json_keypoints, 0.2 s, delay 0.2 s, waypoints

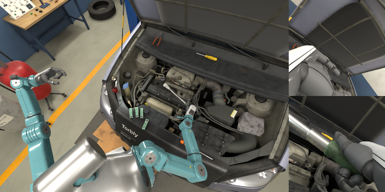R 261 -683 979, 45 -35 -82, 34 -79 52, 0, tips 66 99 73, 21 37 74, 5 33 64. L 531 39 1460, -73 -68 -1, -68 73 0, 25, tips 15 -19 124, 15 -74 125, 6 -43 74. Base. Camera -33 -241 2006, 46 -13 -88, -38 -92 -7
{"right": {"points": [207.3, -641.9, 1077.9, 257.6, -675.5, 973.8, 264.5, -691.2, 984.1], "thumb": [66.4, 98.6, 73.0], "index": [21.5, 36.5, 74.1], "middle": [5.3, 32.5, 63.5]}, "left": {"points": [619.2, 120.3, 1460.5, 516.0, 55.1, 1459.7, 546.5, 22.3, 1459.8], "thumb": [15.4, -19.1, 124.1], "index": [15.0, -74.3, 125.1], "middle": [6.1, -43.4, 73.9]}, "base": [0.0, 0.0, 0.000]}

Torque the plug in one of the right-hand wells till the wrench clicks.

{"right": {"points": [212.1, -637.6, 1076.2, 256.5, -672.9, 970.0, 263.4, -688.7, 980.0], "thumb": [65.1, 95.2, 80.4], "index": [21.6, 37.7, 67.2], "middle": [5.3, 38.8, 54.9]}, "left": {"points": [620.5, 120.6, 1459.7, 517.3, 55.3, 1458.8, 548.0, 22.3, 1458.9], "thumb": [15.3, -18.5, 124.1], "index": [15.1, -73.7, 125.0], "middle": [5.8, -43.8, 73.3]}, "base": [-0.1, 0.0, 0.000]}
